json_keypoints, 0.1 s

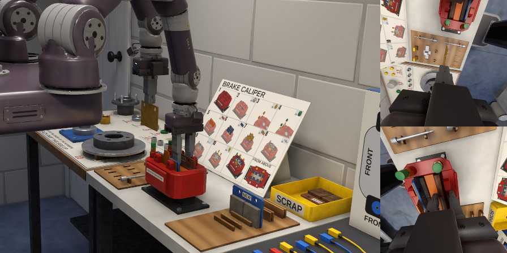R 438 -12 111, 1 0 -100, 100 -1 1, 28. L 433 173 237, 0 0 -100, -100 0 0, 1. Base. Camera -314 -1185 557, 53 81 -25, 84 -54 4
{"right": {"points": [437.5, -11.3, 230.6, 414.1, -11.5, 110.5, 462.1, -12.0, 110.7]}, "left": {"points": [433.0, 173.6, 356.9, 422.5, 173.4, 236.9, 443.4, 173.4, 236.9]}, "base": [0.0, 0.0, 0.000]}

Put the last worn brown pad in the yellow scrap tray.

{"right": {"points": [437.1, -11.6, 230.8, 427.8, -11.9, 110.7, 447.8, -12.1, 110.8]}, "left": {"points": [433.0, 173.6, 357.1, 423.0, 173.4, 237.1, 443.0, 173.5, 237.1]}, "base": [-0.2, 0.0, 0.000]}
